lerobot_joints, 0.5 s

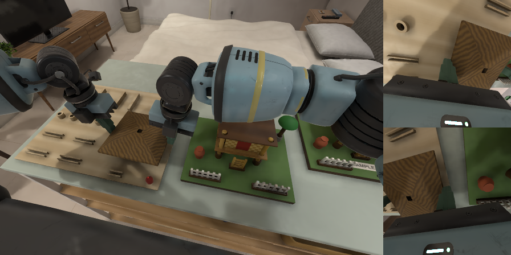R joints 120 -2 -96 84 93 -74 86, 455 128 64, 0 18 -98, -1 -98 -18, 0. L joints 113 68 -88 114 -86 80 -135, 455 315 64, 1 -18 -98, 0 -98 18, 0. Torso joints 384. Base. Head 11 51. Camera 197 15 461, 62 13 -78, 20 -98 0
{"right_j1.pos": 120.0, "right_j2.pos": -1.9, "right_j3.pos": -96.0, "right_j4.pos": 83.6, "right_j5.pos": 92.7, "right_j6.pos": -74.0, "right_j7.pos": 85.9, "right_grip.pos": 0, "left_j1.pos": 112.8, "left_j2.pos": 68.5, "left_j3.pos": -87.7, "left_j4.pos": 114.0, "left_j5.pos": -86.1, "left_j6.pos": 80.3, "left_j7.pos": -135.4, "left_grip.pos": 0, "t1.pos": 384.0, "forward.pos": 0.0, "left.pos": 0.0, "turn_left.pos": 0.0, "pan.pos": 11.5, "tilt.pos": 51.1}

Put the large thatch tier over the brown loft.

{"right_j1.pos": 122.0, "right_j2.pos": -1.5, "right_j3.pos": -93.2, "right_j4.pos": 84.2, "right_j5.pos": 94.5, "right_j6.pos": -75.9, "right_j7.pos": 85.7, "right_grip.pos": 0, "left_j1.pos": 115.1, "left_j2.pos": 67.7, "left_j3.pos": -85.3, "left_j4.pos": 114.4, "left_j5.pos": -83.0, "left_j6.pos": 83.3, "left_j7.pos": -134.4, "left_grip.pos": 0, "t1.pos": 384.0, "forward.pos": 0.0, "left.pos": 0.1, "turn_left.pos": 0.0, "pan.pos": 11.5, "tilt.pos": 51.1}
